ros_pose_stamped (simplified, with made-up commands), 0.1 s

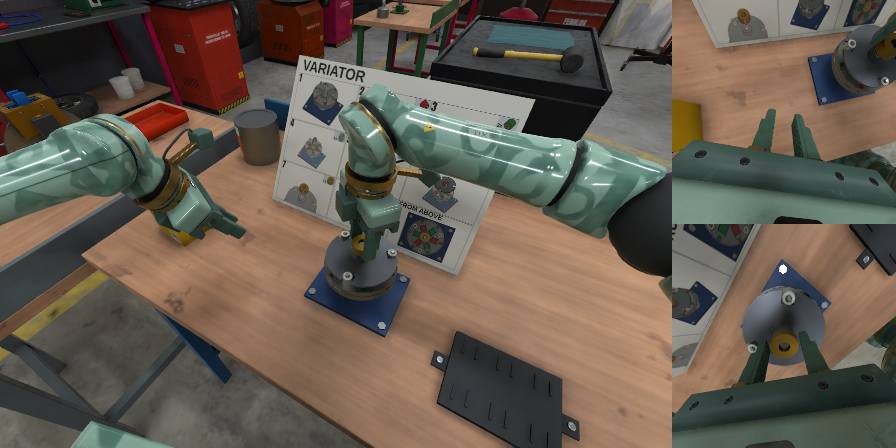R 445 49 143, -1 1 -100, -83 -56 0, 42. L 420 270 158, 39 -32 -86, -64 -77 -1, 24. Base. Camera 121 19 519, 68 16 -72, 23 -97 0
right_pose: {position: {x: 0.4450, y: 0.0487, z: 0.1428}, orientation: {x: -0.883, y: 0.470, z: 0.007, w: 0.002}}
right_gripper: {position: 0.0420}
left_pose: {position: {x: 0.4201, y: 0.2703, z: 0.1576}, orientation: {x: 0.906, y: -0.331, z: 0.248, w: 0.086}}
left_gripper: {position: 0.0241}
base: {forward: 0.0000, left: 0.0000, turn_left: 0.000}

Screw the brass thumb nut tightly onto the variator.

right_pose: {position: {x: 0.4448, y: 0.0481, z: 0.1434}, orientation: {x: -0.969, y: 0.248, z: 0.007, w: 0.003}}
left_pose: {position: {x: 0.4200, y: 0.2704, z: 0.1576}, orientation: {x: 0.906, y: -0.331, z: 0.248, w: 0.086}}
left_gripper: {position: 0.0247}
base: {forward: -0.0002, left: 0.0000, turn_left: 0.000}
